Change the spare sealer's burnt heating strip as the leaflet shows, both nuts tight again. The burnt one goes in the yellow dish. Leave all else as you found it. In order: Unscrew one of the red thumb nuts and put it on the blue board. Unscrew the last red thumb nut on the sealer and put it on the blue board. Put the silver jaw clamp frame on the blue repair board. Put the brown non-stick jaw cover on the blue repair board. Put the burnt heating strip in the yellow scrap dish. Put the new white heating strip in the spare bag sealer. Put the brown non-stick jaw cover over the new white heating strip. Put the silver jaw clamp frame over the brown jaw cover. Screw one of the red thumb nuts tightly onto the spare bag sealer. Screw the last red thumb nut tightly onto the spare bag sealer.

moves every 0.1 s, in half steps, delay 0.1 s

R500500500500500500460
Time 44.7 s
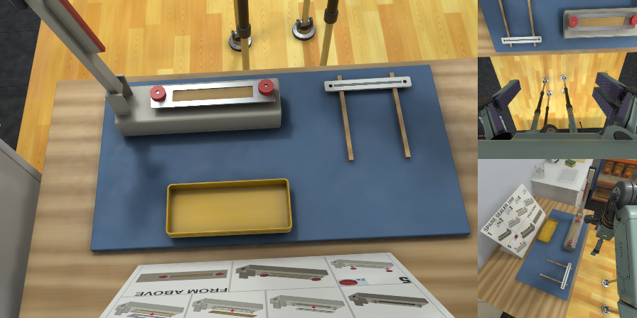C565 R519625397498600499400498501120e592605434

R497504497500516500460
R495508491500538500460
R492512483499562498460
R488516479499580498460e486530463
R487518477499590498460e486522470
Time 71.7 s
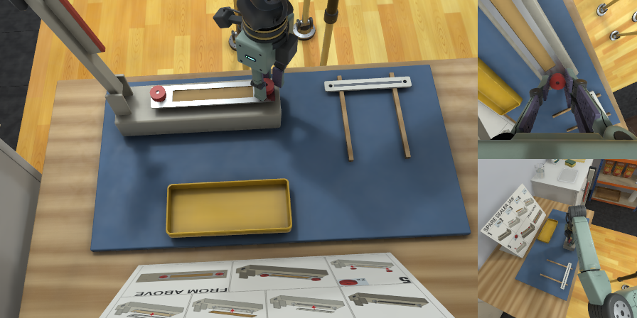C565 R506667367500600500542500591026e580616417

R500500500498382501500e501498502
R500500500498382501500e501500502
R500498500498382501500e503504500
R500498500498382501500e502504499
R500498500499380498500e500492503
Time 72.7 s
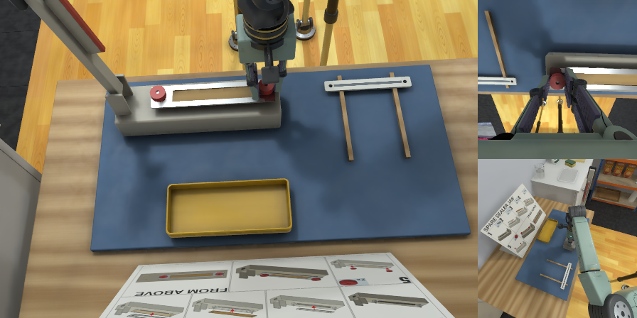C565 R506667367500600500402500482026e580616417

R500500500500382500500e499502498
R500498500500382500500e500506497
R500500500500382500500e500498500
R500500500500390500500
R500500500500430500500
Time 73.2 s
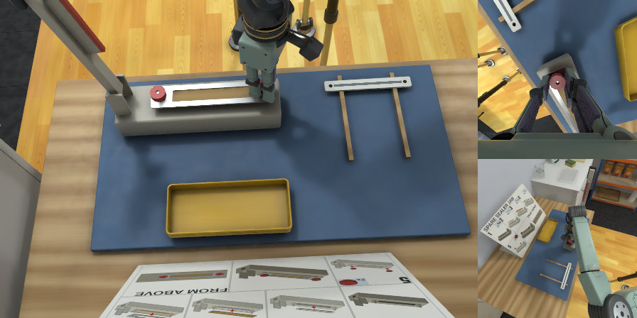C565 R506667367500600500469500405026e580616417

R500500500500472500500
hold
hold
R500500500500500500514
R500500500500500500508
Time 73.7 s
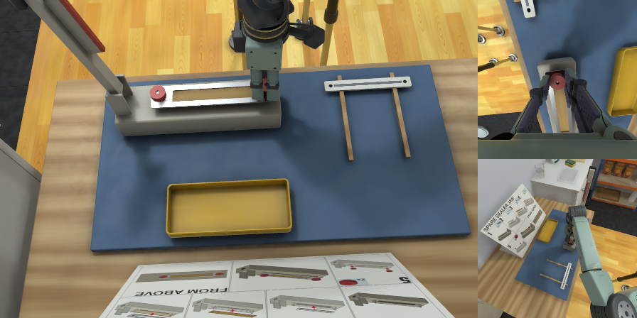C565 R506667367500600500490500400026e580613418

hold
hold
R500500500500508500500
R500500500500548500500
R500500500500592500500e504534486
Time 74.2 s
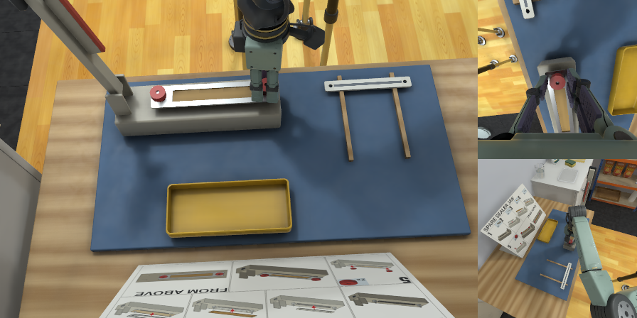C565 R506667367500600500484500401034e580613418

R500500500499612498500
R500500500500618500500
R500500500500620500500
R502500499500620500500
R500500500499616498500
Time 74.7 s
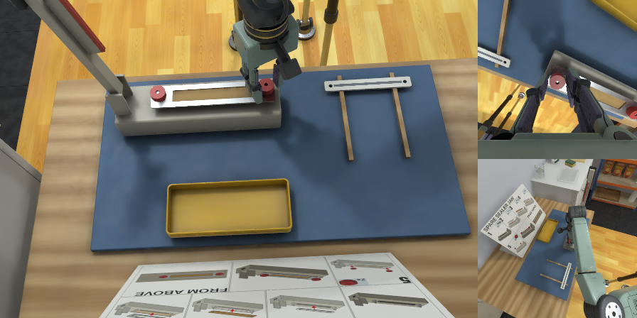C565 R506667367499600500407500464034e581622414

R500500500499620498500e497504497
R500500500502618499500
R500500500502618499500e498494501
R499502498500620500500e501498502
R500500500500620500500e500500500
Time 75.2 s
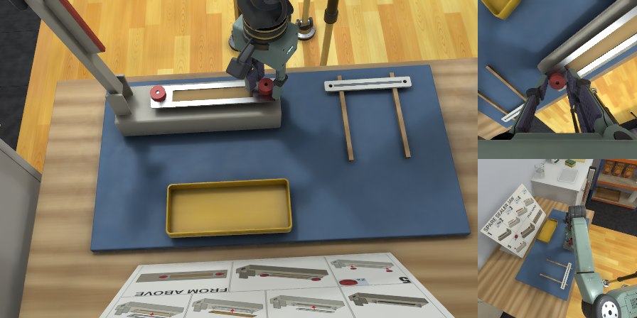C565 R506667367500600500426500567034e581625413

R500500500500616500500e501498502
R500500500500616500500
R500498500500618500500e501498502
R500500500500618500500e498494501
R500500500500618500500
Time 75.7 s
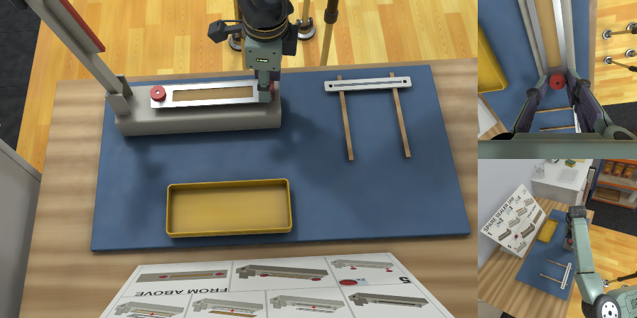C565 R506667367500600500524500597034e581625413

R500500500502620499500e498494501
R500500500502618499500
R500498500500616500500e501496502
R500502500500618500500e501496502
R500500500500620500500
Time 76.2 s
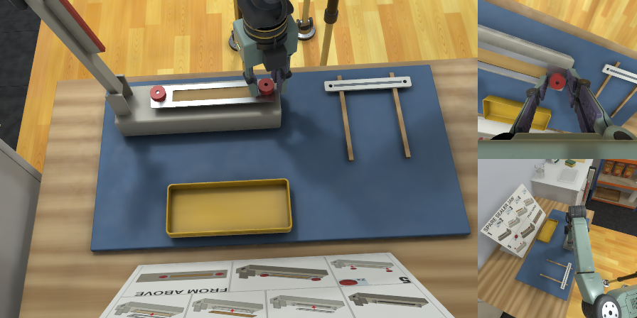C565 R506667367500600500597500523034e581625413

R500500500500616500500e500502500
R500500500500610500500e500494503
R500500500500572500500
hold
hold
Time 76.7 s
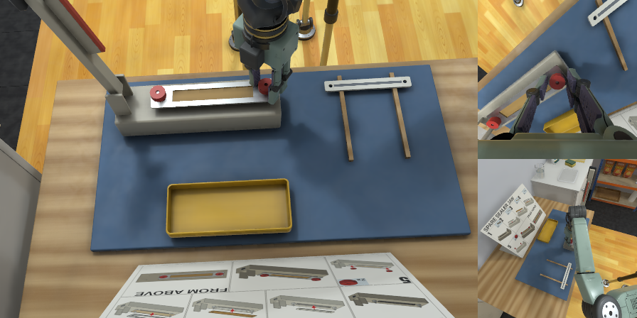C565 R506667367500600500581500441034e581625413

hold
R500500500500500500486
hold
hold
hold
hold
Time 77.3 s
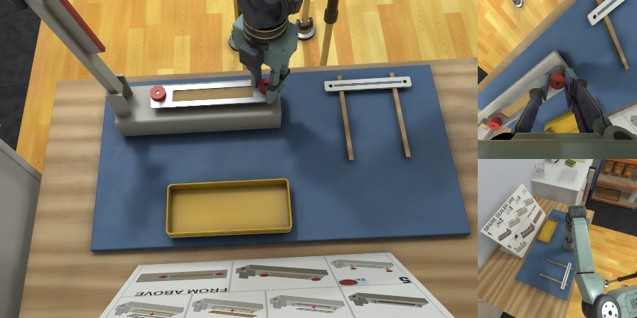C565 R505667367500600500581500441027e581625413

R500500500500500500492
R500500500500492500500
R500498500500456500500
R500498500500414500500
R501498502500396500500
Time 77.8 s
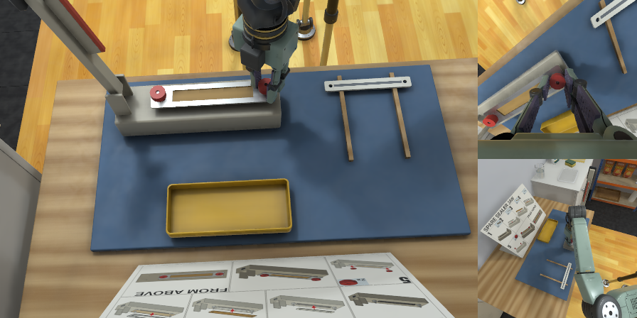C565 R506667367500600500588500453026e581624414

R501498502500390500500
R501498502500390500500
R500498500500390500500
R500498500500390500500e498488504
R500498500500390500500
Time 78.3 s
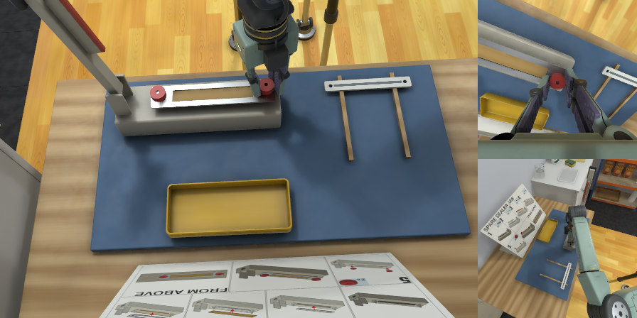C565 R506667367500600500588500547026e580616417

R500498500500390500500e499502498
R500498500500392500500
R500498500500392500500e499502498
R500496500500390500500e502502499
R500496500500390500500e500498500
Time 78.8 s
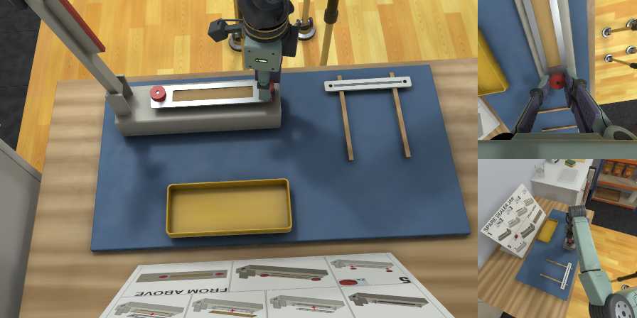C565 R506667367500600500507500600026e580615417

R500496500500390500500e500500500
R500496500500390500500e500494503
R500496500500390500500e499502498
R500496500500392500500e500500500
R500496500499390498500e500500500
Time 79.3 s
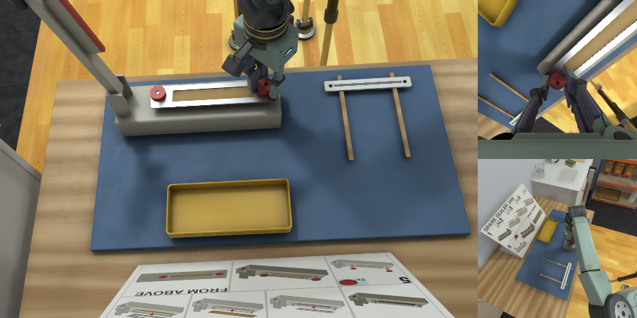C565 R506667367500600501419500559026e580616417

R500496500499390498500e500498500
R500496500500390500500e500494503
R500496500500390500500e498498501
R500496500499390498500e498492504
R500494500499392498500e499502498
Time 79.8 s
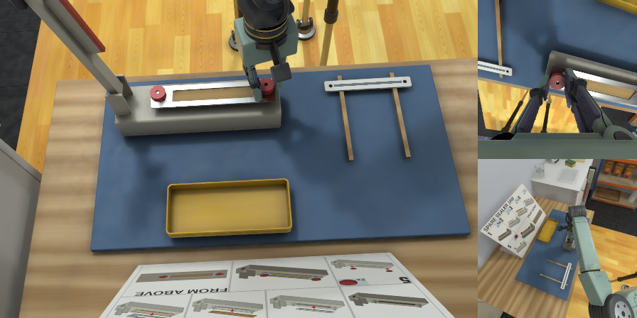C565 R506667367500600501407500463026e580616417

R500496500500390500500e500498500
R500502500500390500500e502510496
R500502500500398500500e502504499
R500500500500434500500
R500500500500476500500
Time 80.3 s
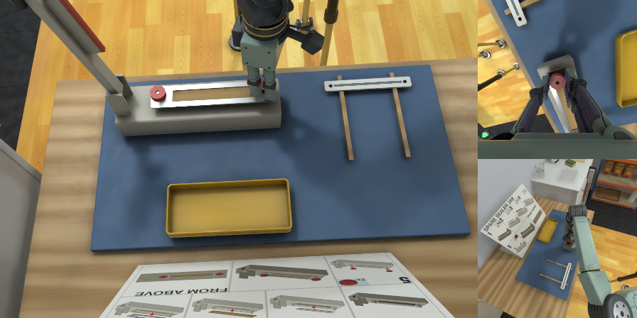C565 R506666367500600500480500402026e580616417

hold
hold
R500490500
R500478500
R500476500
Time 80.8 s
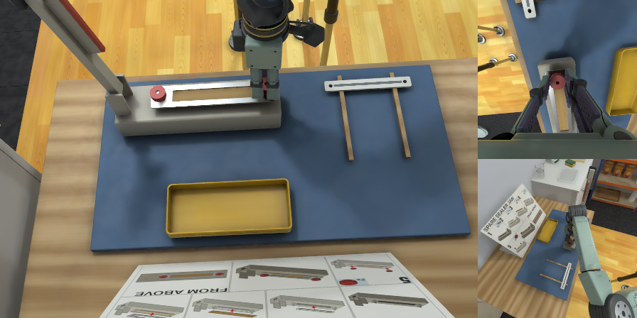C565 R506665367500600500491500400026e580615417

R500480500
R500490500
hold
hold
R495500481500522500500
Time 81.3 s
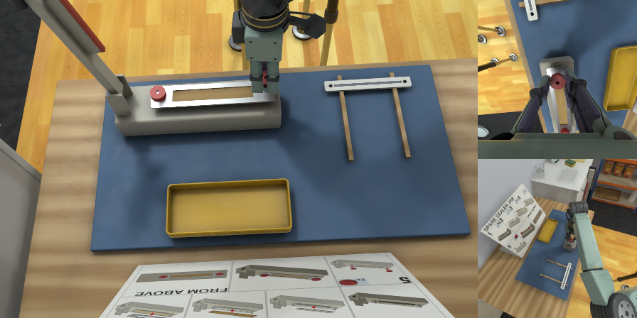C565 R506661367500600500490500400026e579613417

R489502460500546500500
R480506439500568500500
R477508426500584500500
R477524426499596498500
R479542435497598500500
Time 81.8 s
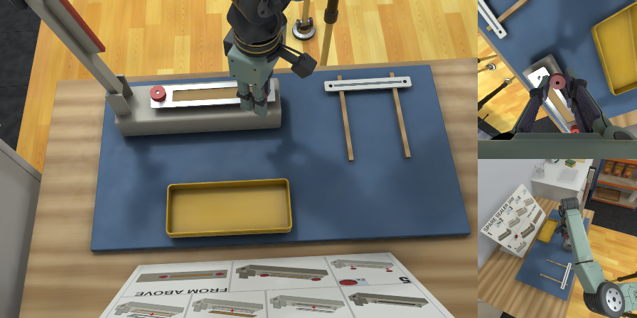C565 R502662356500600501447501415026e571618410

R484562448497590500504
R489574460498578501500
R493574475498552501500
R496566488497528500500
R497546497497512500500
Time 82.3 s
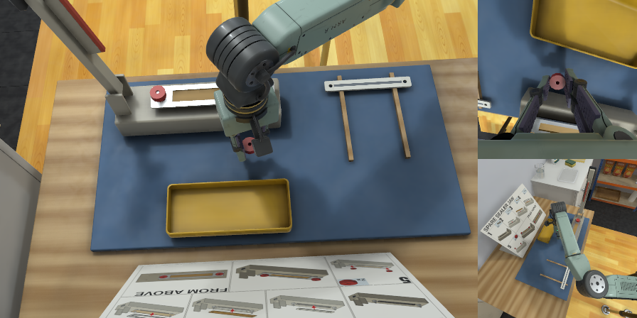C565 R498678343500600501404500473026e564630403

R502528499
R500512500
hold
hold
R500500500500500500515
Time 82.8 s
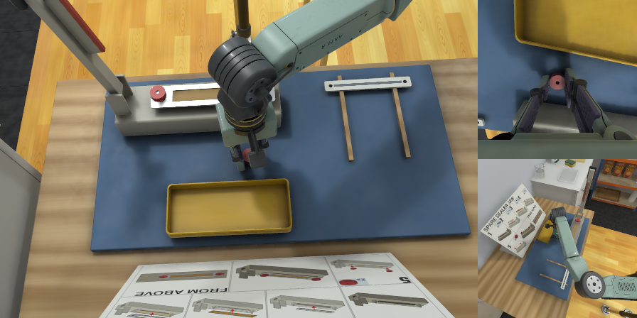C565 R498685343500600500402500478026e565633402

R500500500500500500511
hold
hold
hold
hold
R500474500500502500505e497496500
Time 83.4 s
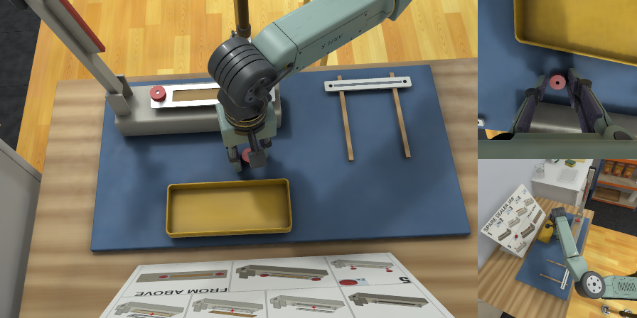C565 R498685343500600500402500478037e565633402

R497446503500506500500
R483420511500528500500
R468408521500552500500
R449412533502566499500
R435428544502572499500
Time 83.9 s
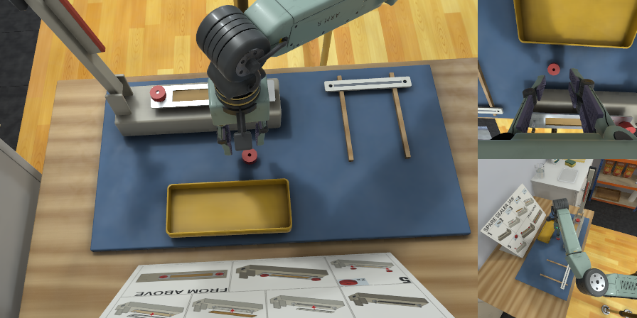C565 R494670345500600499400500498042e562627402

R423452551500574500500
R414470559500574500500
R411482559502568499500
R419486552500560500500
R434490545501552502500
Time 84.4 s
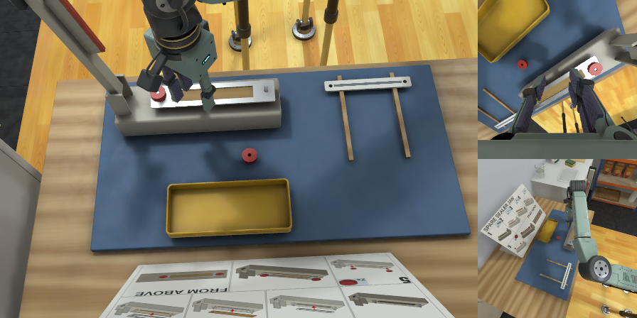C565 R474658359500600500420500560042e550622401

R452498533500538500500
R475508517500518500500
R489514506500506500500
R500512500
hold
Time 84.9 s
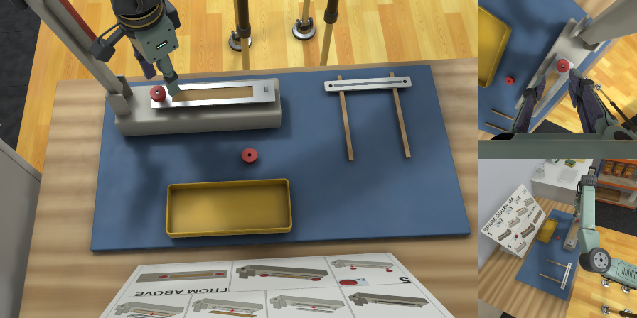C565 R463658366500600499440501580042e543622399

hold
hold
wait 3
R482510499501510502500
R465522498501518502500e473504496
R472534497500514500500e480498498
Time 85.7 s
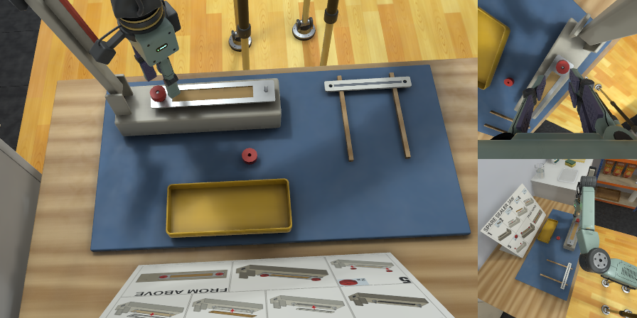C565 R462659366500600500442500582042e542623399

R489538499e497500500
R498530501
R500520500
hold
hold
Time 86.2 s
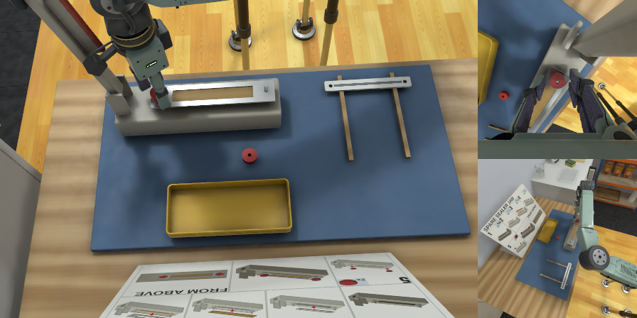C565 R458667366500600500447500585042e540624398

hold
R500500500500500500478
hold
hold
hold
hold
